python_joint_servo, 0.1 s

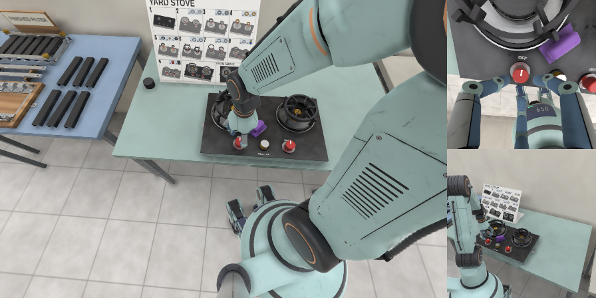R joints -10 2 134 -7 36 146, 296 42 128, -1 -4 -100, -66 -75 4, 45, tips 0 -31 146, 26 16 146, -26 16 146. Torso joints 220. Base. Head -17 66. Camera 31 191 665, 39 -12 -91, -30 -96 0
arm.servo_j([-0.169, 0.032, 2.338, -0.121, 0.620, 2.557])
arm.gripper.move(0.045)
arm.move_thumb(0.000, -0.031, 0.146)
arm.move_index(0.026, 0.016, 0.146)
arm.move_middle(-0.026, 0.016, 0.146)
torso.move(0.220)
base.move(0.000, 0.000, 0.000)
head.move(-0.300, 1.148)

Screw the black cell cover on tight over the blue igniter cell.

arm.servo_j([-0.171, 0.035, 2.335, -0.123, 0.621, 2.560])
arm.gripper.move(0.046)
arm.move_index(0.026, 0.015, 0.146)
arm.move_middle(-0.027, 0.016, 0.146)
base.move(0.007, 0.011, 0.000)
head.move(-0.301, 1.146)
